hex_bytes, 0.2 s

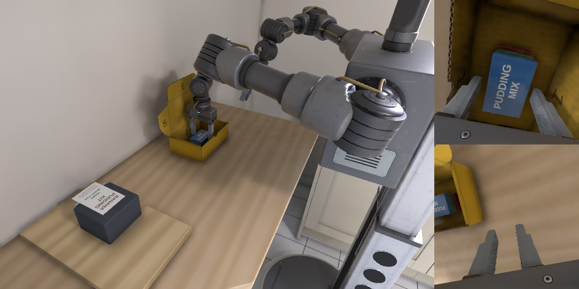R 130 467 1079, -35 93 -9, 48 26 84, 26. L -46 561 925, 0 100 0, -87 0 49, 68. Base. Camera 1517, 1 55 83, 100 -3 0

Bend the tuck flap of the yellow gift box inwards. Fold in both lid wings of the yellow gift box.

800800800800800800C3A806809696800800800609800800800
